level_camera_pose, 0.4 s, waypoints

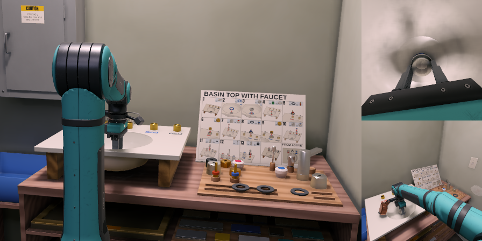R -213 444 1450, -1 100 0, -11 0 -99, 46. Base. Camera 1328, 1 21 98, 100 -3 0
R447611613499600500489500401046 B500500500

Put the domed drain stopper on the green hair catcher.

R447611613499600500489500401057
